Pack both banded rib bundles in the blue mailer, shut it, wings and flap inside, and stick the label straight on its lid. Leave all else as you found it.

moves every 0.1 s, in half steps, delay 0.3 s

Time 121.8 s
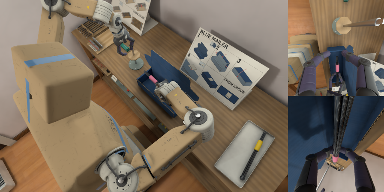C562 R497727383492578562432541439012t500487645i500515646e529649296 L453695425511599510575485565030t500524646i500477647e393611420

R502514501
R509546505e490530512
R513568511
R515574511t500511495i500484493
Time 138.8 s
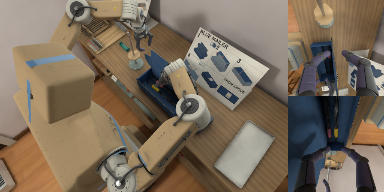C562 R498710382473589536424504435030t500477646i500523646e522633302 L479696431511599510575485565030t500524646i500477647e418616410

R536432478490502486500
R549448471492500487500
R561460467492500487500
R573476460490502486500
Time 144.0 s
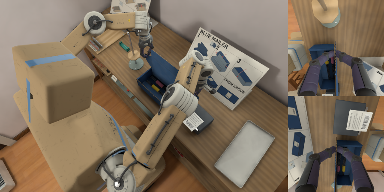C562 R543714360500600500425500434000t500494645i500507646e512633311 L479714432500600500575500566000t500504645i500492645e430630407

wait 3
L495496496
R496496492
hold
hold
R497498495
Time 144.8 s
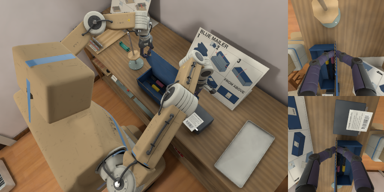C562 R542714360500600500425500434000t500494645i500507646e512633311 L479714432500600500575500566000t500504645i500492645e429630407

R497498495500504500500 L494498494500496500500
R490498491500532500500 L489498488500468500500
R481498486500562500500 L483496480500438500500
R473498485500574500500 L483496474500424500500
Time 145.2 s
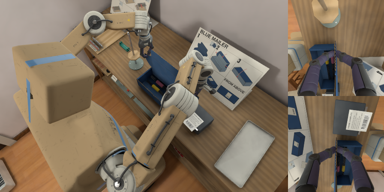C562 R542714360500600500424500435000t500494645i500507646e512633311 L479714431500600500574500567000t500504645i500492645e429630407

R471498487500578500500 L486498470500422500500
R468498490502578501500e508504494 L493498468498422499500e497502503
R466498495502580501500e506498495 L496498467498422499500e501496498
R466498500501578503500e495496503 L500496466500422500500e504498495
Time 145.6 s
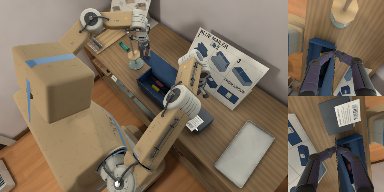C562 R539714358501600500404500472000t500494645i500507646e514633309 L476714428500600501539499592000t500504645i500492645e426630410

R470498503499578502500e489498507 L504496468500422500500e509500492
R470498507500578500500e486502512 L508496469498422499500e514502490
R472496510500576500500e483504515 L511496472498422499500e515498486
R475498513502578501500e478506518 L513498473500422500500e520504483
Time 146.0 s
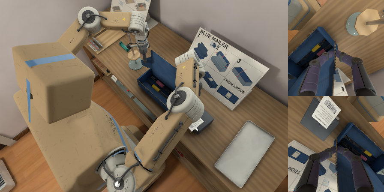C562 R533714358500600500407500537000t500494645i500507646e516631307 L476714422500600501475499597000t500504645i500492645e424629412

R478498516502576501500e474510523 L517498474500424500500e523506480
R479498519500578500500e468514528 L520498477500422500500e526510479
R483498515500568500500e472512523 L518496483501430498500e523504480
R488500498506524495500e506494494 L500498487504476495500e495494503
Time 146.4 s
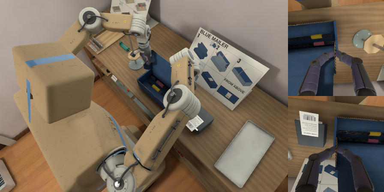C562 R529714362501600500442500581000t500494645i500507646e513632310 L479714417500600500426500567000t500504645i500492645e427629409

R490502480509474490500e541478463 L482502492509526490500e466486527
R487508467511456485500e554476448 L470508488515544486500e452492539
R484512465515460480500 L467512485520540483500e449500541
R477520466519472474500 L464518480526528479500
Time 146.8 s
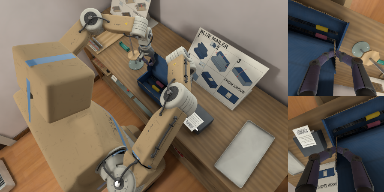C562 R527715363503600502462499593000t500494645i500507646e511631311 L480715415502600502413500548000t500504645i500492645e428628408

R472526468524484472500 L465526476527516475500
R472532470526492471500 L469532473527506473500
R473536473529498469500 L472536474528502471500
R476538478529500469500 L476540478529502469500
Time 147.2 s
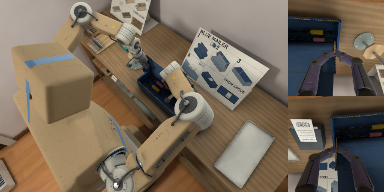C562 R523719356521596518440498580000t500494645i500507646e523627298 L473719412521596519428502570000t500504645i500492645e415627419

R478542478526500471500 L478542478526500471500
R481542481526500471500 L481544481526500471500e565546466
R484542484526500471500 L483544486528500471500e590554440
R487538488526500472500e426566569 L485540489527500475500e605562407
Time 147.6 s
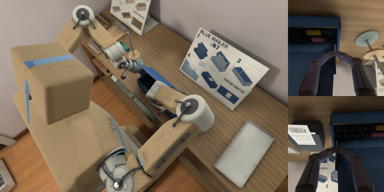C562 R519725352539585535438496578000t500494645i500507646e523631299 L469725409539585535430504571000t500504645i500492645e415632419

R488530490522500476500e414560565 L491534489522500478500e616554371
R493514496513500485500e440534538 L500516494513500485500e575530396
R498500499502500494500 L501502498505498497500
R506482502486502510500 L498484506491496514500
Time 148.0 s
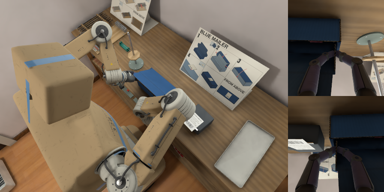C562 R516734350555566551437493577000t500494645i500507646e508646316 L466734406557566549431506572000t500504645i500492645e438645400

R511464506474502523500 L503468509479498527500
R511452512469500530500 L515456507471500533500e383414610
R512450516471498533500t500523486i500464475 L519452506469502532500t500477486i500535477e388450590
R507462513480498525500t500510495i500483492 L513464504476502522500t500490495i500516493e424480556
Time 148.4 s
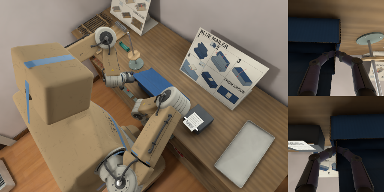C562 R517733350553570548437494578000t500494645i500507646e508644315 L466733407554569548430505571000t500504645i500492645e438642399

R501480504t500499500i500501500 L506484500488502511500t500501500i500499500
Rt500498500i500503500 Lt500502500i500497500
R499498497499500502500t500496500i500505500 Lt500504500i500495500
Rt500488500i500513500 L498498499t500513500i500488500
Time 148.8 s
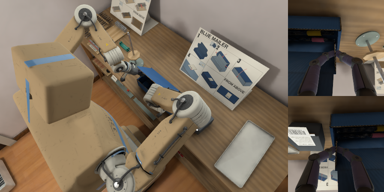C562 R519725352538585535438496578000t500493645i500507646e521629301 L469725408540585534429504571000t500506645i500491646e418629417

Rt500486500 Lt500516500
Rt500487500i500508501 Lt500515500i500493501
Rt500496500i500503500 Lt500505500
Rt500501500 Lt500499501
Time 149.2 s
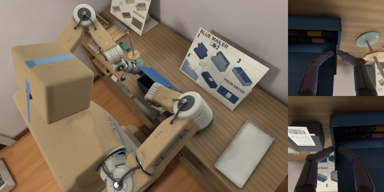C562 R518725352538586535438495578019t500482646i500517646e521629301 L468726408539586534429504571019t500518646i500482646e418629417

hold
Lt500498500
hold
hold
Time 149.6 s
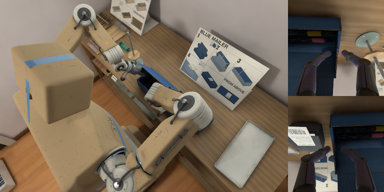C562 R519725352538586535438495578026t500478646i500520646e521629301 L468726408539586534429504571027t500523646i500479647e418629417

hold
hold
R500496500 L501498498
L503498499
R500496500
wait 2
R485500487503500497500 L476498478508500494500
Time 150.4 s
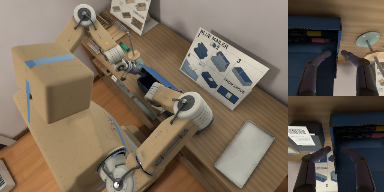C562 R519725353538586535438495578025t500479646i500520646e521629301 L469726408539586534429504571025t500521646i500479647e418629417

R472500474507498492500 L453500458514502490500
R467500464507498490500 L437494459512504489500
R470498463505500491500 L434482477511506493500
R476496463505500491500e466498529 L443454501509524511500
R480492464506500494500t500498500i500503500e463486524 L457428518507546530500e372428560
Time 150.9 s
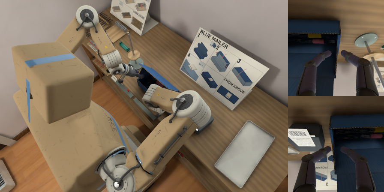C562 R516726351540584537437495578025t500479646i500520646e520629303 L464726405542583537430504571025t500521646i500479647e422629413

R480480471505504504500e482474505 L472414521506562540500e331426562
R480468477506510514500 L489406515508574542500e342440540
R479460481508512521500 L507412513506580540500e381464519
R476458484510514528500 L522420515506584535500e423476505
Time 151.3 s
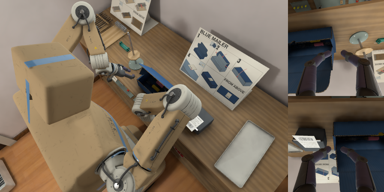C562 R510725343544580541437495577027t500478646i500521646e512627309 L452715405542584533449492585025t500521646i500480647e406617419

R471454493511518533500 L534428519505586531500
R464450501514520536500 L541434522505586529500
R459450504513520538500 L546442521505586525500
R459452504513520538500 L551454518507584519500
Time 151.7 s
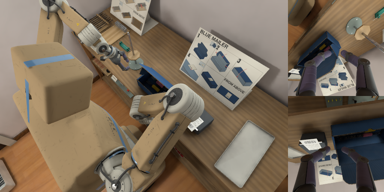C562 R505717339534584543447480582030t500477646i500523646e517618300 L453699409532593517508480598025t500521646i500480647e388610421

R458452506513520540500 L560470515507584511500e559484473
R462452509515520540500 L572486512507586504500
R467458513515520538500 L582506511506586495500
R471462518513520538500 L589522509504586489500
